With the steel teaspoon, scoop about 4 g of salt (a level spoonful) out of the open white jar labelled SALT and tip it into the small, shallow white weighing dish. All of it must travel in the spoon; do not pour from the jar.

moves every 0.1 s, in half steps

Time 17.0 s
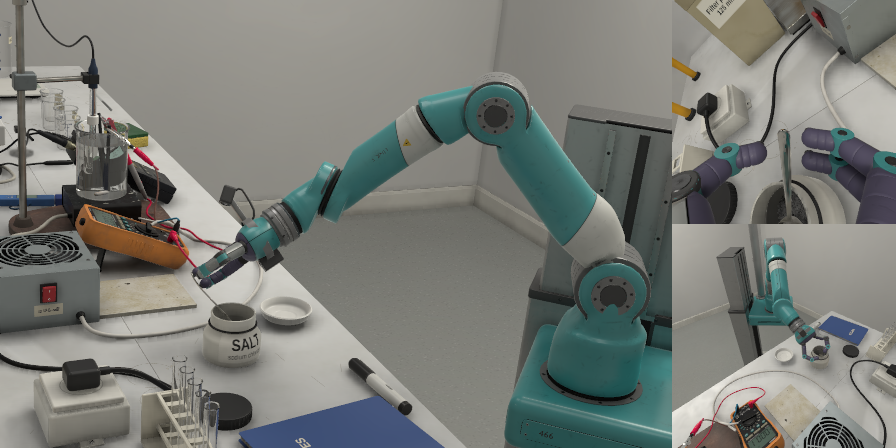C520 R463649583423549460489552585024t500481608i510519610m490519610e560584597

hold
hold
hold
hold
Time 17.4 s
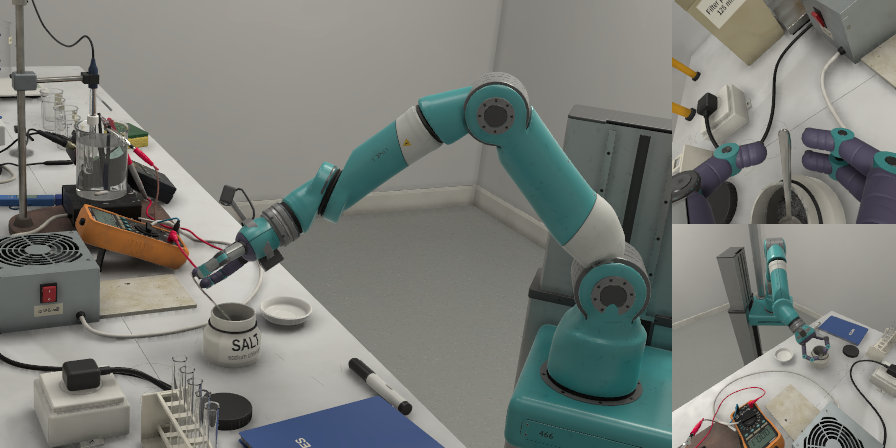C520 R463649583423549460489552585024t500481608i510519610m490519610e560584597

hold
hold
hold
hold
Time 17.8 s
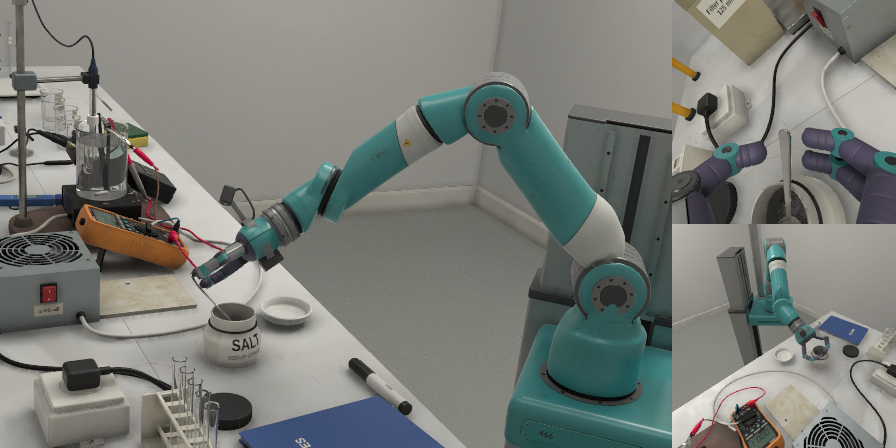C520 R463649583423549460489552585024t500481608i510519610m490519610e560584597

hold
hold
hold
hold
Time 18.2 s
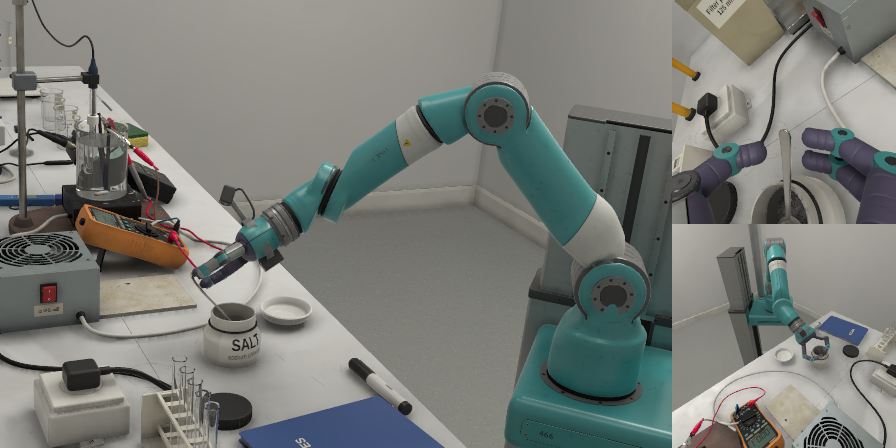C520 R463649583423549460489552585024t500481608i510519610m490519610e560584597

hold
hold
hold
hold
